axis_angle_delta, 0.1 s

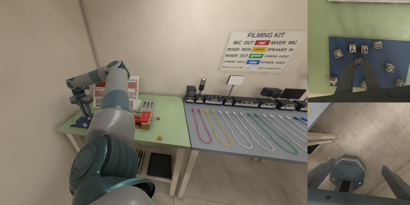R 514 -96 257, 0 0 -100, 0 -100 0, 128. L -22 871 40, 0 0 -100, 89 -46 0, 23. Base. Head 60 31. Camera 99 81 527, 43 74 -51, 86 -50 0

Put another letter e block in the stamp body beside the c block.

right position: 0.0 0.0 0.0; rotation: 0.66 -0.75 -0.05 0.1
left position: 0.0 0.1 -1.2
base: 0.0 0.0 0.0
